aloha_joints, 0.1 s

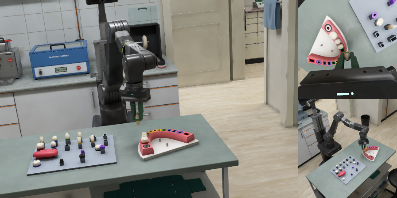R joints -17 40 57 0 84 46, 642 111 1007, 0 -1 -100, -47 -88 1, 18. Torso joints 377. Base. Camera 2191 44 1567, -95 7 -30, 10 99 -8
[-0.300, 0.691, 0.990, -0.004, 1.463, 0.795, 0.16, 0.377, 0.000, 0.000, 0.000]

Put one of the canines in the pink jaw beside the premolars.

[-0.336, 0.714, 0.991, 0.000, 1.438, 0.762, 0.00, 0.377, 0.000, 0.000, 0.000]
